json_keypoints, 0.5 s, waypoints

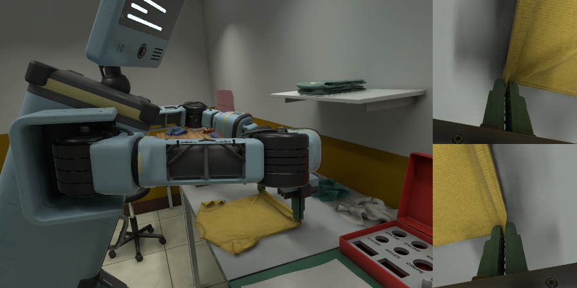R 574 -90 38, -1 1 -100, 100 -2 -1, 4. L 570 152 38, -1 12 -99, -100 0 1, 4. Base. Camera 156 -747 466, 26 94 -24, 95 -29 -10
{"right": {"points": [575.0, -91.2, 158.1, 561.8, -89.7, 38.2, 585.5, -90.1, 37.9]}, "left": {"points": [571.1, 137.6, 157.3, 557.8, 152.6, 38.4, 581.6, 152.4, 38.1]}, "base": [0.0, 0.0, 0.000]}

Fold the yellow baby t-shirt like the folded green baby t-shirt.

{"right": {"points": [608.4, -91.1, 149.7, 594.7, -89.5, 29.8, 620.5, -90.0, 29.6]}, "left": {"points": [604.7, 135.0, 148.2, 590.9, 151.8, 29.5, 616.4, 151.7, 29.3]}, "base": [-0.1, 0.2, 0.000]}
